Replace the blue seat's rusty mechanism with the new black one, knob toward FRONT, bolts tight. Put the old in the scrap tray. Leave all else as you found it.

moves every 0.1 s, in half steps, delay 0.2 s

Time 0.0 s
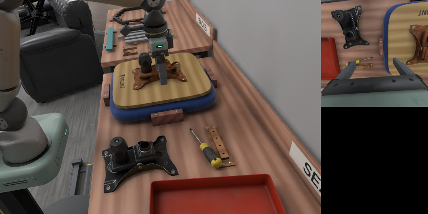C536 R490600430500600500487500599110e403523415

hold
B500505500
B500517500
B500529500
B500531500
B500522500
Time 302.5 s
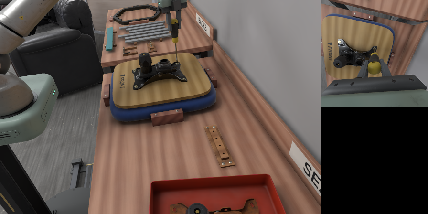C536 R504596520499600501598500519031e427521476

R496504503498618498500
R498504502500610500500
R500496500500568500500
R500490500500516500500
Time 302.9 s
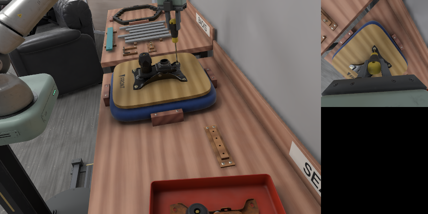C536 R504596521500600501570501429031e424522480

R500488500498454498500
R502494498500406500500
R502500500500386500500
R502498500500384500500
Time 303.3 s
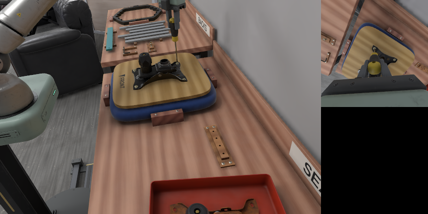C536 R504594521500600500581500441031e425521479

R500498502500384500500
R504500499500384502500
R502500500500382502500
R502500500500382500500
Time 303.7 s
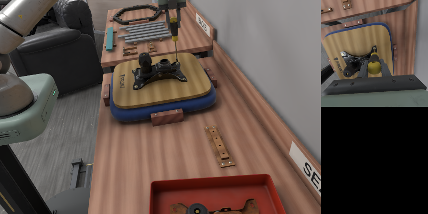C536 R504594521500600500597500525031e428521475

R500500502500382500500
R500500502500382500500
R502500502500384500500
R500498502500384500500
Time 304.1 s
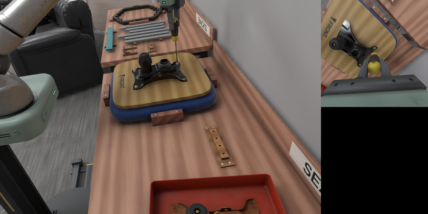C536 R505594521500600500540500592031e430521471

R500500502500382500500
R498500502500382500500
R498500502500382500500
R498500502500384500500
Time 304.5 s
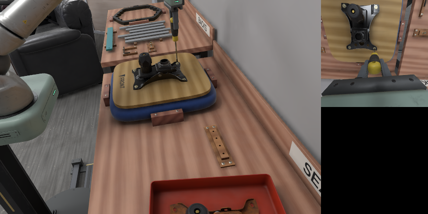C536 R505594521500600500444500583031e433521468

R498500502500382500500
R498500500498382500500
R498500500500384500500
R498498500500382500500
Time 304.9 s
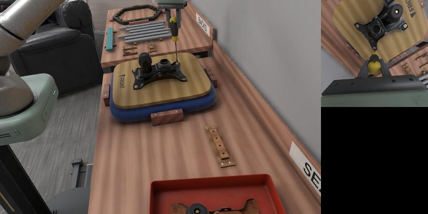C536 R504594522500600500400500508031e435522465

R498498498500382500500
R498500498500382500500
R498502498500382500500
R498500498500384500500
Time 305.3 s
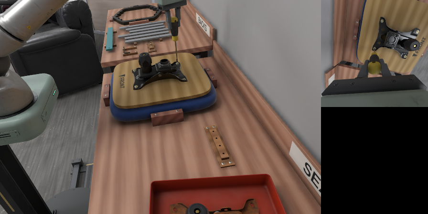C536 R504594522500600500424500435031e438522461

R500500498500384500500
R500500498500382500500
R500500498500382500500
R500500498500390500500
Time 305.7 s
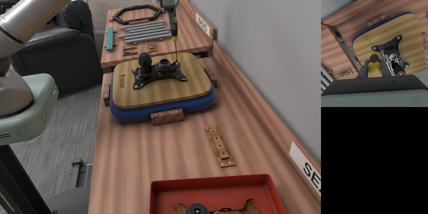C536 R504594521500600500503500400031e440524458

R500508498500432500500
R500514500
R500510500
R500504500500500500500
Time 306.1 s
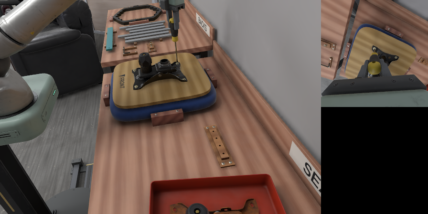C536 R504595521500600500562500422031e442525456

hold
hold
hold
R500504502500550500500
R500504502500600500500e495498509
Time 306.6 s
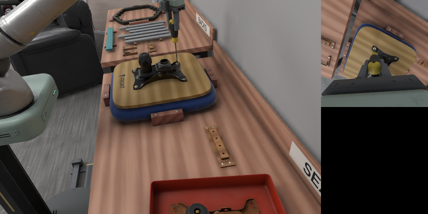C536 R504596521500600500559500419031e442525456

R501504504500618500500
R502504502500620500500
R500504502500620500500
R500504502500620500500
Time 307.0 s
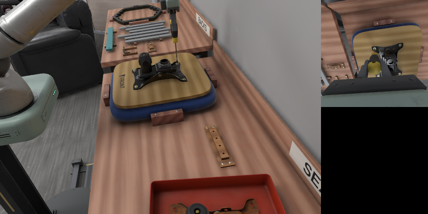C536 R504596521500600500476500403031e440524458

R502504502500620500500
R502504502500620500500
R502504502500620500500
R502504502498620500500
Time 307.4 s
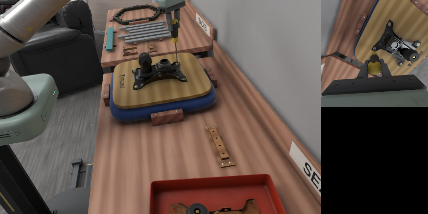C536 R504596521500600500414500449031e438523462

R502504502498620500500
R502504500500620500500
R502504498500620500500
R502504498500620500500
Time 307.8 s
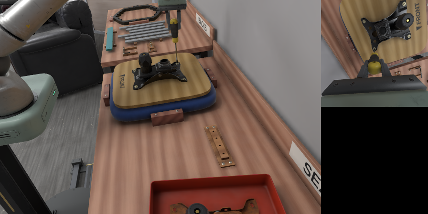C536 R505596522500600500406500535031e435522466

R500504498498620500500
R500504498498620500500
R500504498500620500500
R500504498500620500500
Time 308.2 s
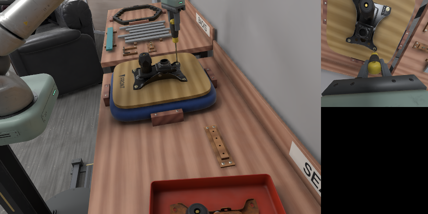C536 R505596521500600500469500595031e433522469

R500504498500620500500
R498504498498620500500
R498504498500620500500
R498504500500620500500
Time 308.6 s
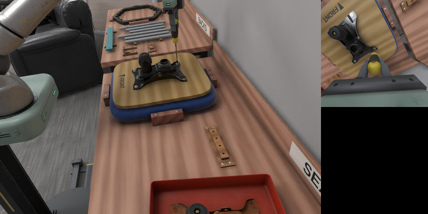C536 R505596521500600501555500583031e430521472

R498504500500620500500
R498504500498620500500
R498504500500620500500
R498504500500620500500
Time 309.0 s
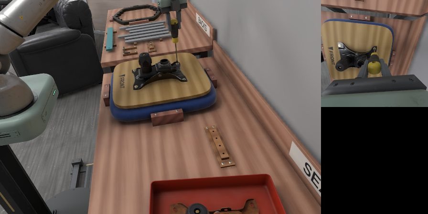C536 R504596521500600500600500509031e427521476

R498504502500620500500
R498504502500614500500
R498496502500572500500
R500490502500518500500
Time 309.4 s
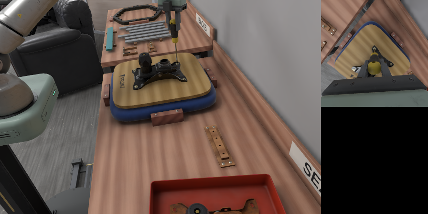C536 R504596521500600501566501425031e424522480

R502488500500454500500
R502494498500406500500
R502498500500386500500
R502498500500384500500
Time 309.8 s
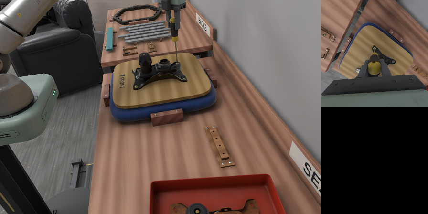C536 R504594521500600500592500460031e425521479

R502498500500384500500
R502500500500384500500
R502500500500382500500
R502500500500382500500
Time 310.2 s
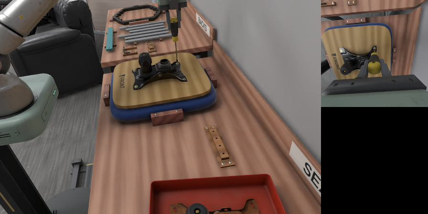C536 R504594521500600500593500536031e428521475

R502500502500384500500
R500500502500382500500
R500500502500382500500
R500498502500382500500
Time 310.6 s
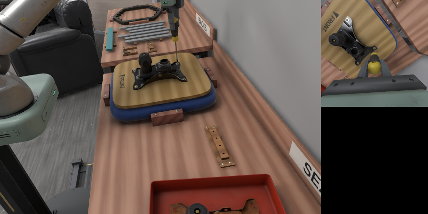C536 R505594521500600500519500598031e430521471

R500500502498382500500
R500500502498384500500
R498500502500384500500
R498500500500382502500
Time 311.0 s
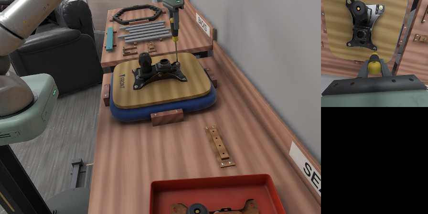C536 R505594521500600499444500583031e433522468

R498498500500382500500
R498500502500382500500
R496498501500382500500
R498500500500382500500
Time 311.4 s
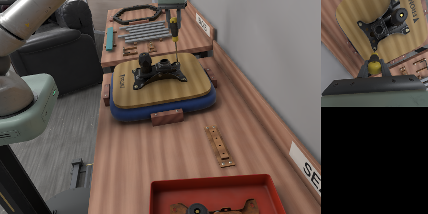C536 R504594522500600500400500496031e435522465

R498500500500382500500
R498502498500384500500
R500500498500384500500
R500500498500382500500
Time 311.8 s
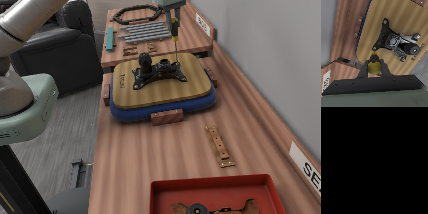C536 R504594522500600500432500427031e438522461

R500500498500382500500
R500500498500382500500
R500498498500382500500
R500500498500390500500
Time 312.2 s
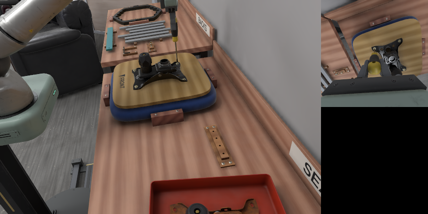C536 R504594521500600500515500401031e440524458

R500508498500434500500
R500514500500478500500
R500510502
R500504500
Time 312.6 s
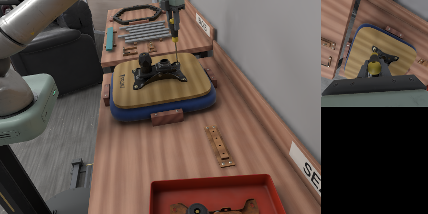C536 R504596521500600500562500422031e442525456

R500504500500500500500
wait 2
R500504502500550500500
R500504502500600500500
R500504502500618500500
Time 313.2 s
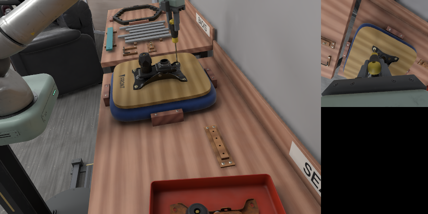C536 R504596521500600500551500414031e442525456

R500504502500620500500
R501504504500620500500
R501504504500620500500
R502504502500620500500
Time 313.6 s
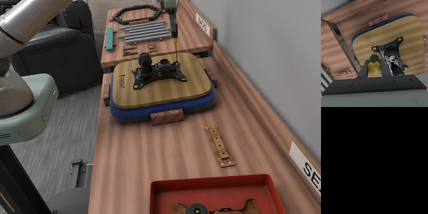C536 R504596521500600500465500406031e439523460

R502504502500620500500
R502504502500620500500
R502504502500620498500
R502504500500620500500
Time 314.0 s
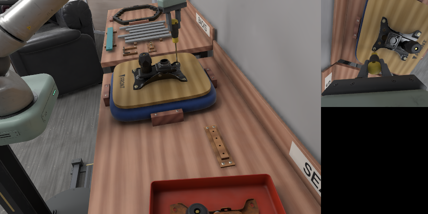C536 R504596521500600500402500480031e436523464

R502504500500620500500
R502504500500620500500
R502504500498620500500
R502504498500620500500
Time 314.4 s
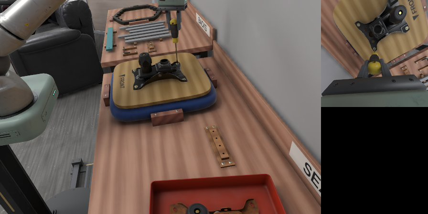C536 R505596521500600500416500555031e434522467

R500504498500620500500
R500504498500620500500
R500504500498620500500
R500504498500622500500
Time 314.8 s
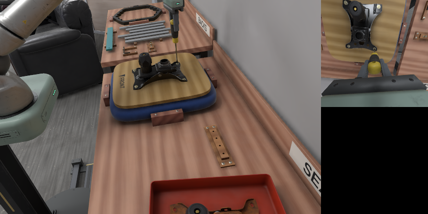C536 R505596521500600501502500600031e431521471

R498504498500622500500
R498504498500620500500
R498504500498620500500
R498504500498620500500
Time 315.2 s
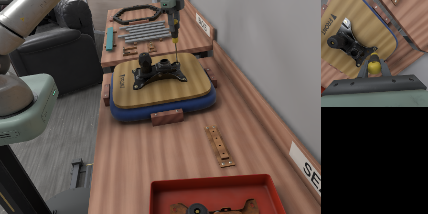C536 R505596521500600501572500569031e429521474

R498504500500620500500
R498504500500620500500
R498504502500620500500
R498504502500620500500
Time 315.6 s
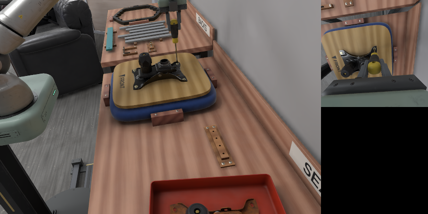C536 R504596521500600501597500475031e426522478

R498504502500612500500
R498496502500570500500
R500490502500518500500
R500488500500456500500
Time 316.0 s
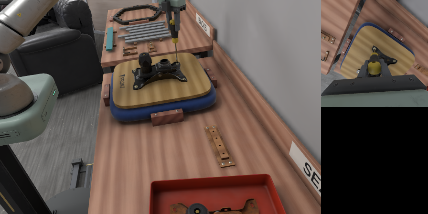C536 R504596521500600500565500424031e424523481

R502494498500408500500
R502498498500388500500
R502498500500382500500
R502498500500382500500
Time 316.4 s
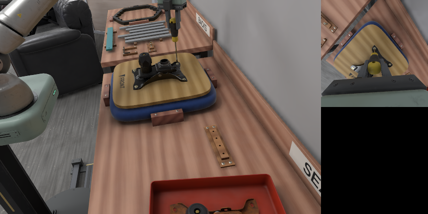C536 R504595521500600500595500470031e425522478

R502500500500382500500
R502500500500382500500
R502500500500382500500
R502500502500384500500
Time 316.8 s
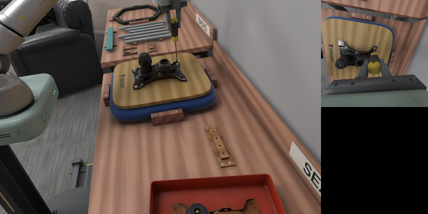C536 R504595521500600500583500556031e428521475

R502500502500384500500
R500500502500382500500
R500500502500382500500
R500500502498382500500
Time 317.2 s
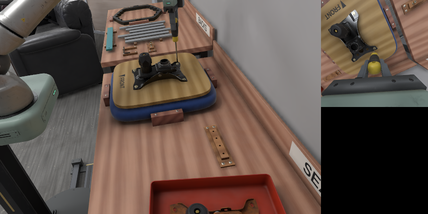C536 R505595521500600500508500600031e431521471

R498500502498384500500
R498500502500384500500
R498498502500382502500
R500498500500382500500
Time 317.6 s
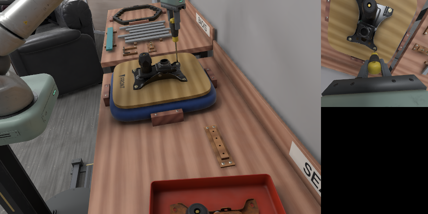C536 R505595521500600500427500569031e433521468

R498500500500382500500
R498498500500382500500
R498500500500382500500
R498500500500384500500
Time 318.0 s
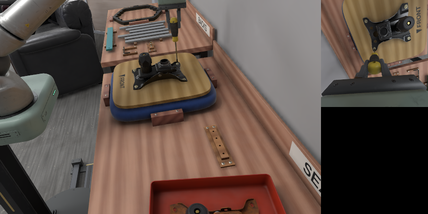C536 R504594522500600500401500485031e436522464

R498500500500384500500
R498502500500382500500
R498500498500382500500
R498498498500382500500
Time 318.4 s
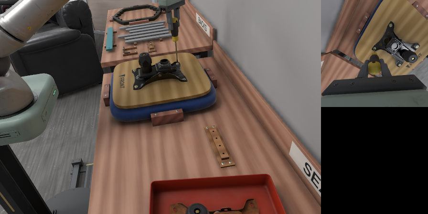C536 R504595522500600500449500414031e438523461

R500500498500382500500
R500500498500384500500
R502500498500392500500
R500508498500432500500
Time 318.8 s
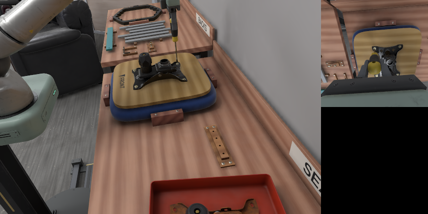C536 R504594521500600500545500411031e440524457

R500514498500476500500
R500510500
hold
hold
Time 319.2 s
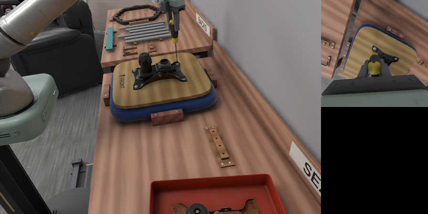C536 R504596521500600500563500422031e442525456

hold
hold
R500504502500550500500
R500504502500600500500
R501504504500618500500
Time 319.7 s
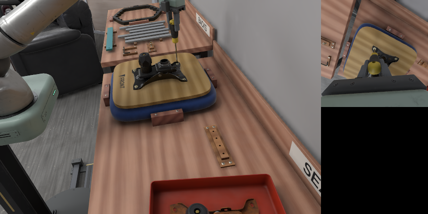C536 R504596521500600500551500414031e441525457

R500504502500620500500
R500504502500620498500
R500504502500620498500
R502504502500620500500
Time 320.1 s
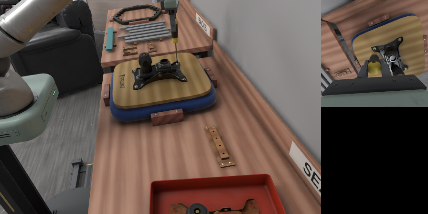C536 R504596521500600500465500406031e439523460

R504504501500620500500e494502515
R502504502500620500500
R502504502500620500500
R502504500500620498500
